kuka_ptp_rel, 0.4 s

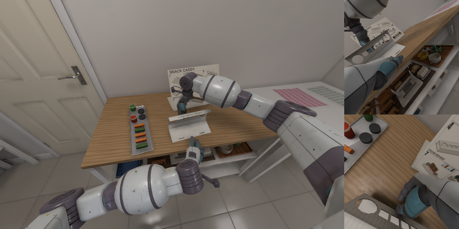R joints 90 46 -66 90 74 -94 41, 707 -243 848, -63 3 -77, 77 1 -63, 11, tips 22 44 153, 30 75 154, 6 77 154. L joints 67 16 -85 123 1 -88 66, 459 -206 763, 13 -7 -99, -88 45 -14, 38, tips 72 -128 92, 37 -179 118, 7 -194 120. Torso joints 431. Camera 217 -22 1390, 70 -20 -68, -27 -96 0

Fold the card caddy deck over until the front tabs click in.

R: PTP_REL {A1 -0.67, A2 0.96, A3 0.21, A4 2.03, A5 0.01, A6 0.00, A7 1.00}
R: GRIP(0.0)
R: SET_thumb({thumb_x 0.0, thumb_y -1.0, thumb_z 0.1})
R: SET_index({index_x 0.1, index_y -1.1, index_z 0.2})
R: SET_middle({middle_x 0.0, middle_y -2.9, middle_z -0.6})
L: PTP_REL {A1 -0.01, A2 0.02, A3 0.00, A4 0.05, A5 -0.02, A6 -0.03, A7 0.00}
L: GRIP(22.9)
L: SET_middle({middle_x -0.8, middle_y 4.1, middle_z 3.9})
